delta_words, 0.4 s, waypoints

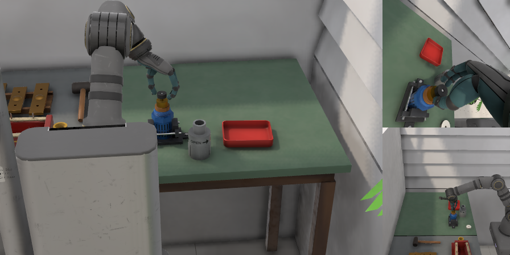R -79 795 1431, -1 100 1, 93 1 -36, 33, tips 12 17 104, 20 62 105, 5 62 106. Base. Camera 935, 0 53 85, 100 1 0

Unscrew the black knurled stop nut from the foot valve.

R left 1 down 1 near 1 tipnear 1 cw 45 open 1t500500500i500500500m500500500 B500500500
